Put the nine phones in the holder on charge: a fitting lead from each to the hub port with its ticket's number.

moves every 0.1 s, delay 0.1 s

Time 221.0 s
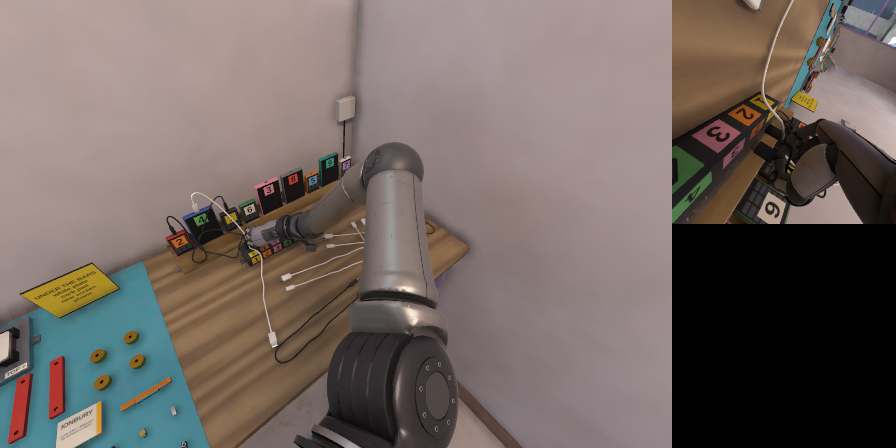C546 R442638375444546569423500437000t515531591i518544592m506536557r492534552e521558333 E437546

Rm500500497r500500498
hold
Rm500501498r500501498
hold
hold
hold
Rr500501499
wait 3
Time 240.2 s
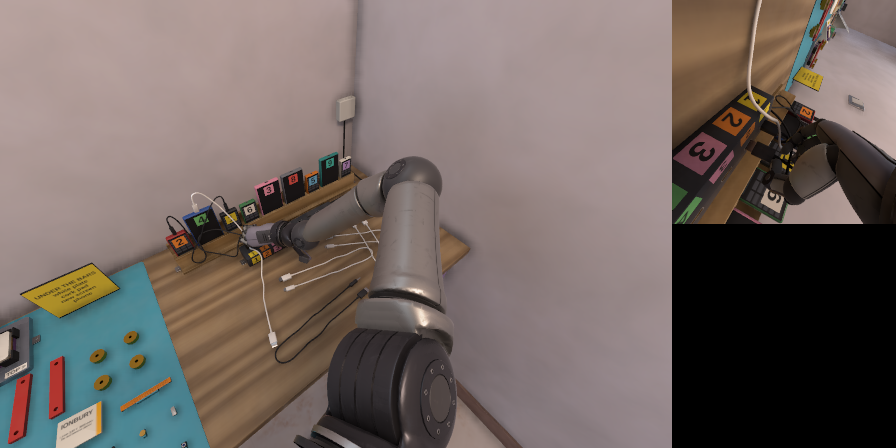C546 R442637375458545579410493456005t518527590i515553592m505536562r492534556e529563332 E437546

Rt498499500
Rt498499500
hold
Rt498500501
hold
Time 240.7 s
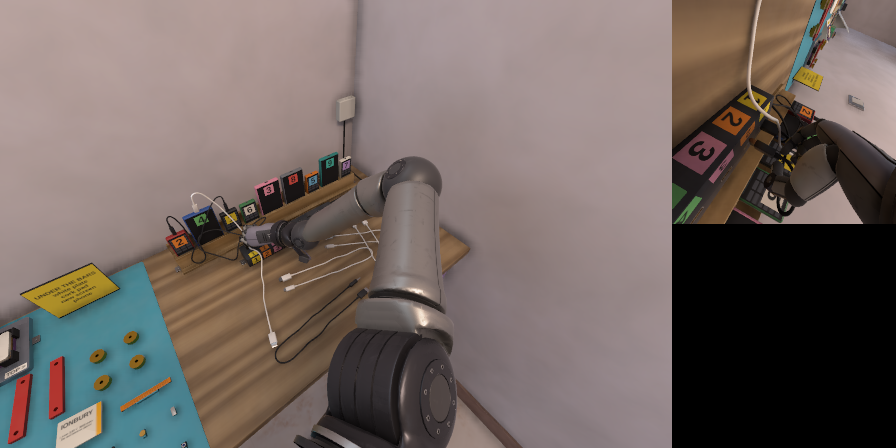C546 R442637375458545579410493456006t515526590i515553592m505536562r492534556e529563332 E437546

Rt499500500
hold
R500499498500498500500t500498500i500502500
R501499498501493499500
R503500497501489498500t500498500
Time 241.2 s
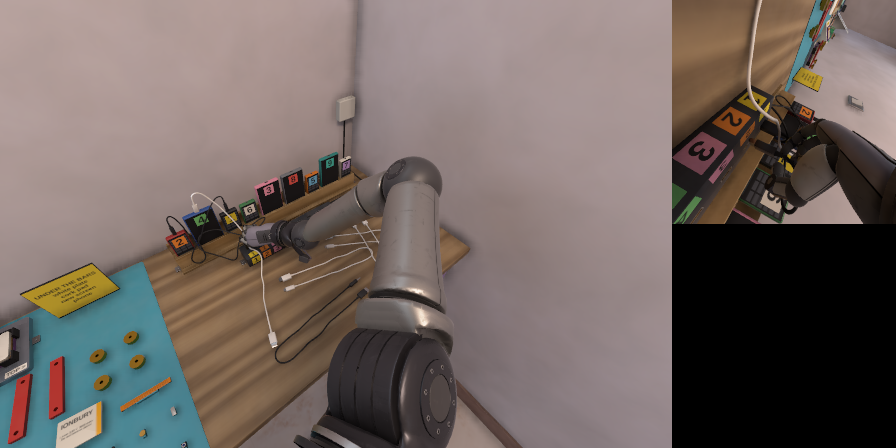C546 R442637375456545577412494453008t514525591i515554592m505536562r492534556e529563332 E437546

R504500497501486497500
R504501497502485496500
R503501496502484496500
R502502496501485496500
R501505497500490497500e487497502
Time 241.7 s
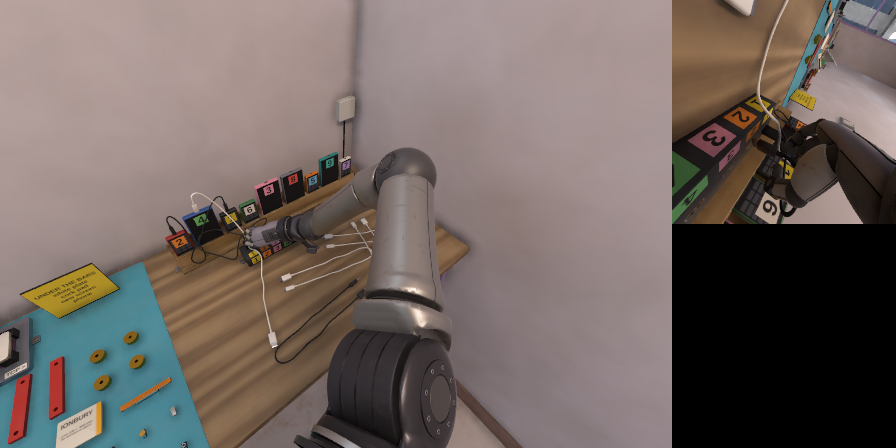C546 R443638374443546568423499437009t514524590i515555592m505536562r492534556e526559332 E437546

R500507499e494505502
R500508499e497508502
R500507500e497508502
Re498504501
hold
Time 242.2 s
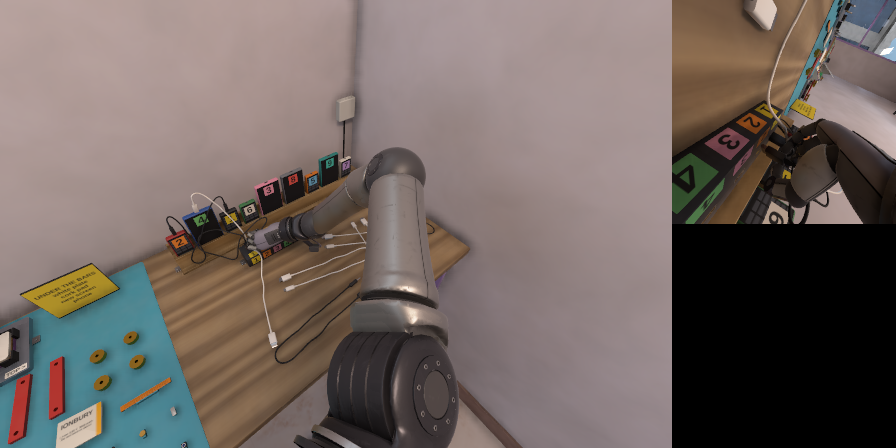C546 R443641373440547564427500432009t514524590i515555592m505536562r492534556e522560333 E437546

R500500499
hold
hold
R501500498i500500499
R502500497t500504500i500495499
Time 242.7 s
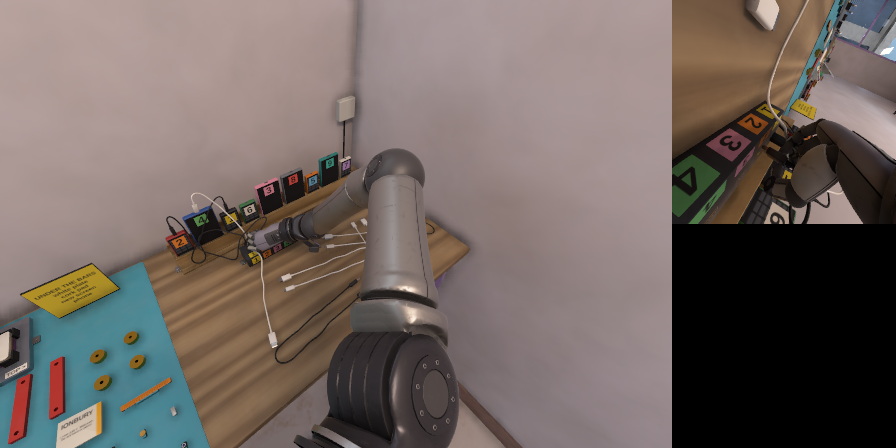C546 R443641373440547564427500432009t514524590i515555592m505536562r492534556e522560333 E437546

Rt500505500i500495500
hold
R500499499i500495500
Ri500495500
Rt501500498i501497498
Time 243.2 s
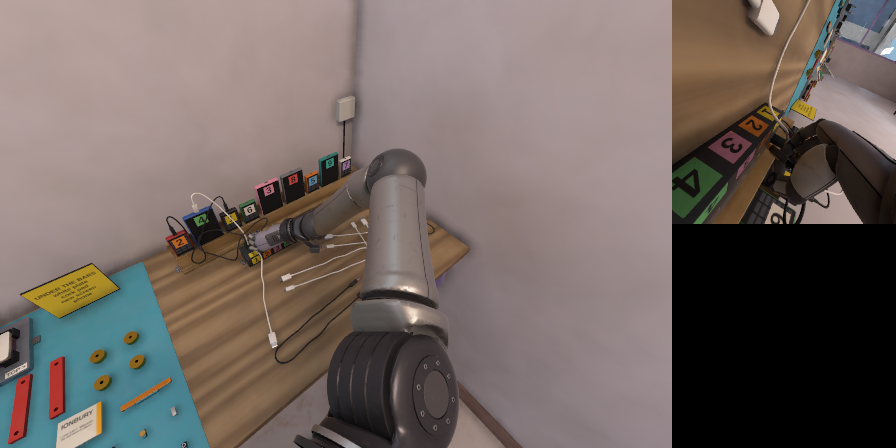C546 R444641373440547564427500432002t514528591i515549592m505536562r492534556e522560333 E437546

Rt501508495i502491494m500500498r500500498
Rt502515491i503486489m500500497
Rt502517490i503485489r500500497
Rt502519490i503484489m500500497
Rm500500497r500500498
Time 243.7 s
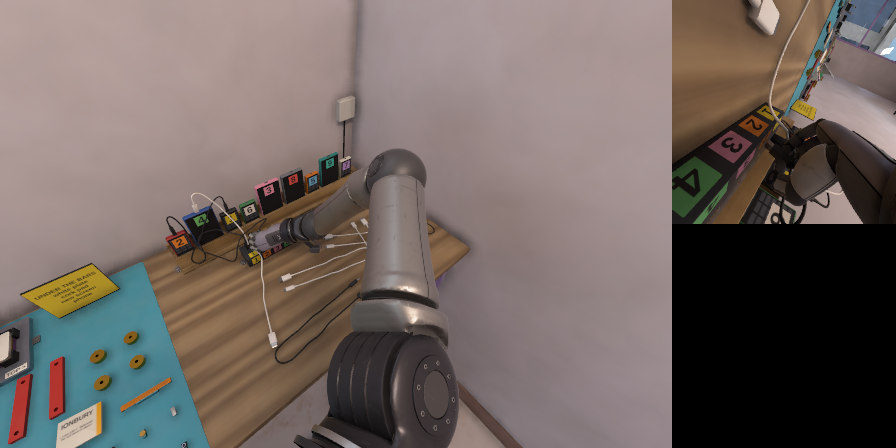C546 R444641373440547564427500432000t515530589i516545590m505537559r492534553e522560333 E437546

R501497499r500500498
R501494499i503484488m500500498r500500498
R503490498
R504488497m500500498r500500498
hold
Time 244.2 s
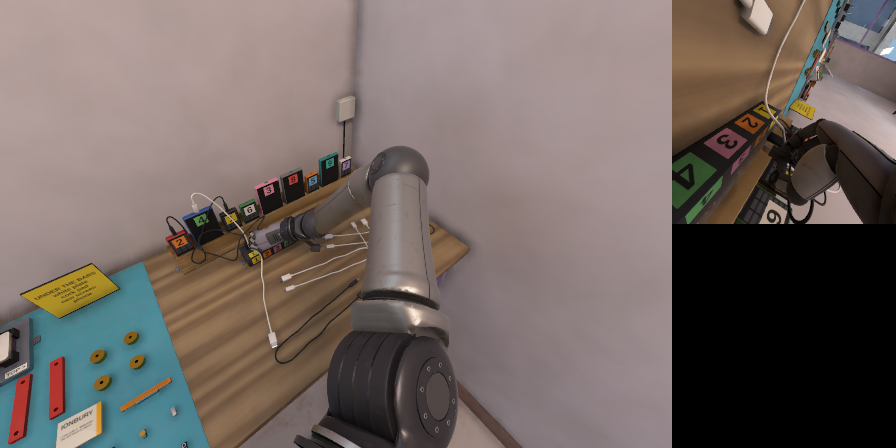C546 R445639373440547564427500432000t514531589i516545591m505537556r492534550e524558332 E437546

R502495498m500500498r500501498
hold
hold
Rm500501499r500501499
R500497499500501500500t504518488i504482486
R503491497498506501500t504520487i504481485r500501499
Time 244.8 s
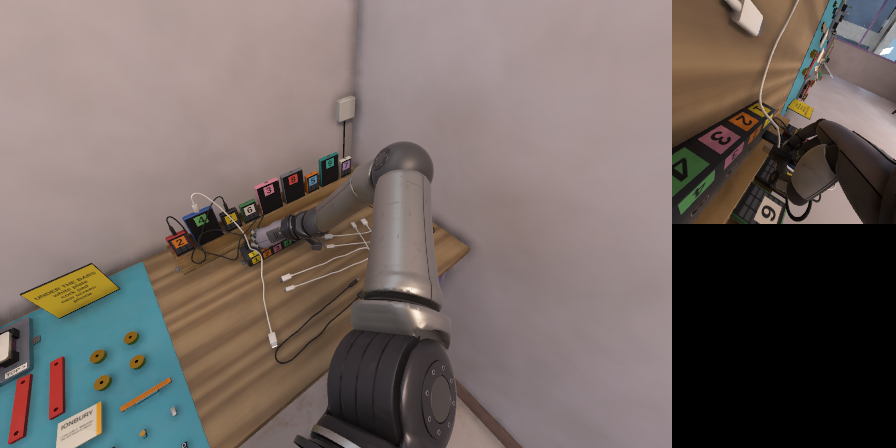C546 R445638372440547564427500432000t513531589i516545591m505538553r492535548e524557332 E437546

R506485495494513501500t505521486i505479484
R507484495491521502500e511482493
R506489497488526502500i505479483e499481495
R504494500489527500500e484477496
R503498502490527499500e476478497
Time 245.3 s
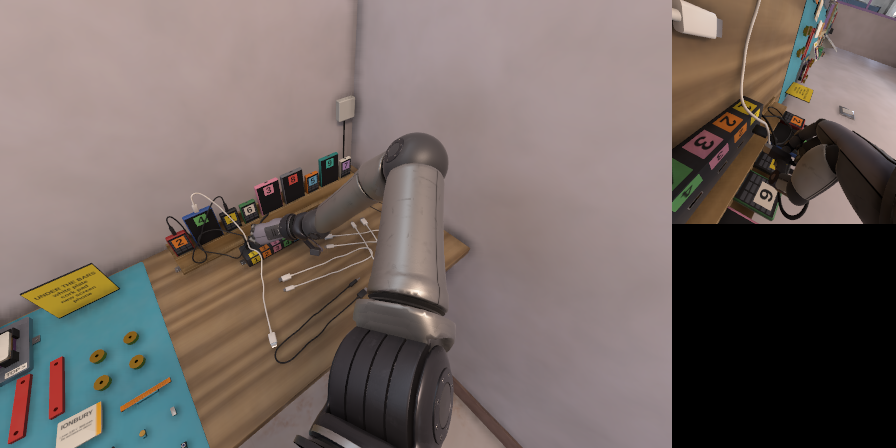C546 R448633372456554572412491453000t514531589i516545591m505538553r492536547e525550330 E437546

R501499503492528499500
R501499503494529499500
R501499502498532498500
R500500502503536497500
R499500501508540496500
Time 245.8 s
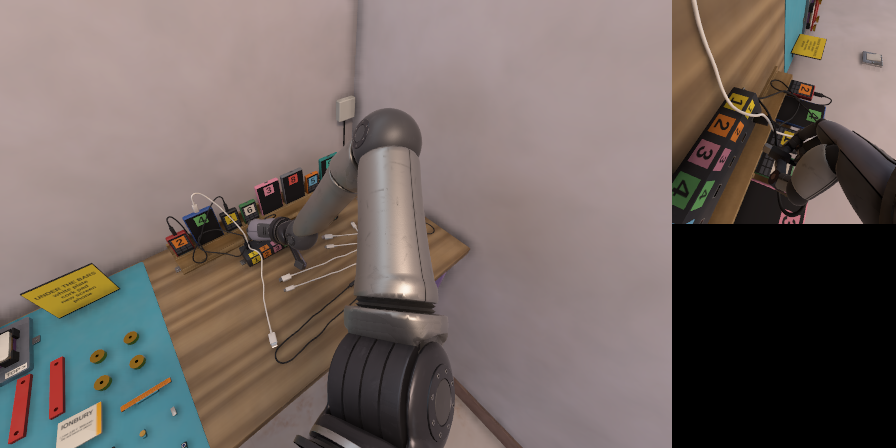C546 R449633374491561579401490496000t514531589i516545591m505538553r492536547e508541328 E437546

R498501500511542496500e432505488
R497501498510544496500
R495502499508545496500t505522485e446520488
R493504500504546497500
R492509502500544497500
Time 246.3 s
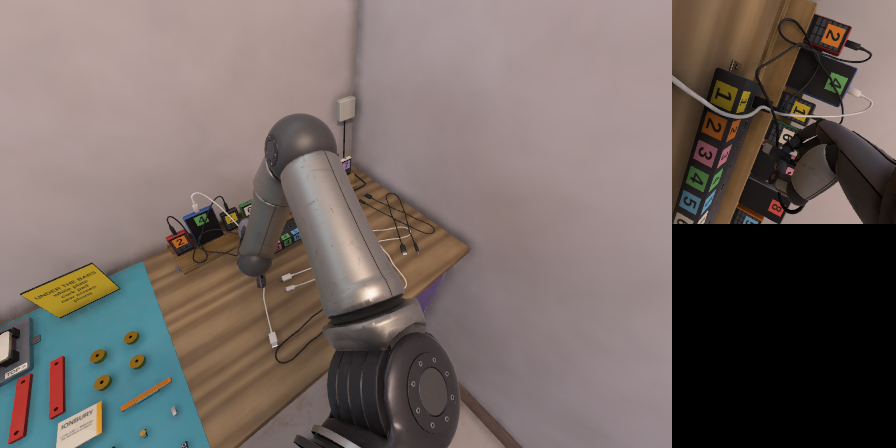C546 R450633375546549574417492556000t514531589i516545591m505538553r492536547e482546323 E437546

R491515503498534499500
R491519505498521499500
R494515504499510500500
hold
R500501500
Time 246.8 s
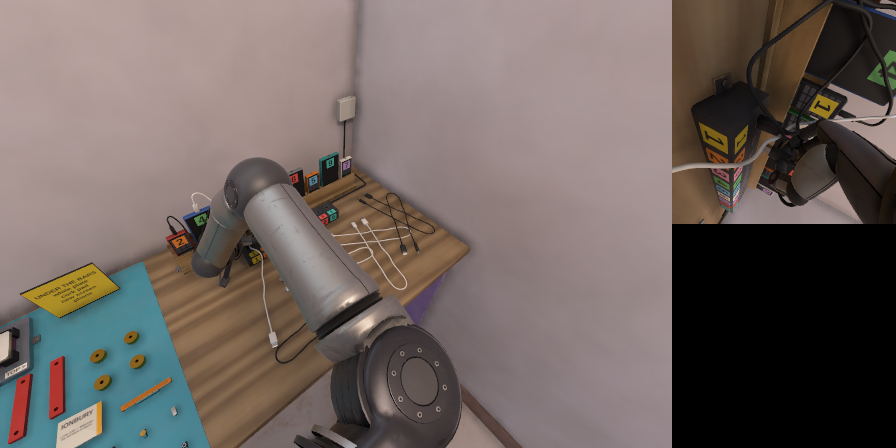C546 R448639376572548550445495583000t514531589i516545591m505538553r492536547e473557320 E437546

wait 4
R501499499
hold
hold
R501502499500499500500
R502505499499498500500
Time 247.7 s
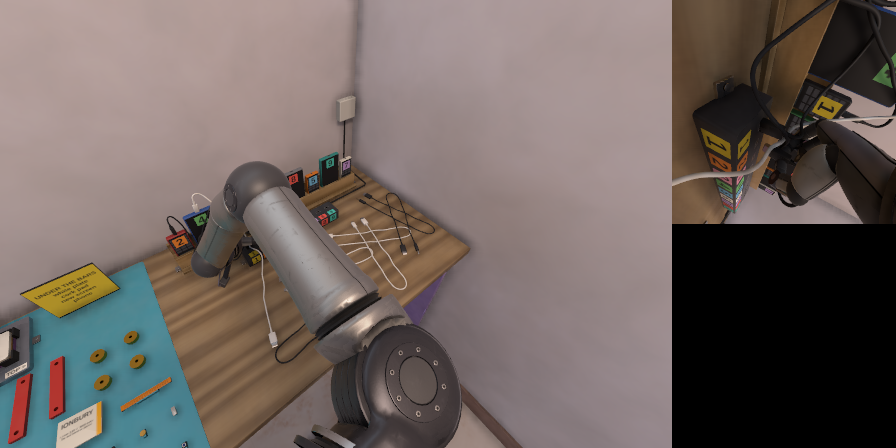C546 R447639376572549550445494584000t514531589i516545591m505538553r492536547e472558320 E437546

R502505499
R501503499
hold
hold
hold
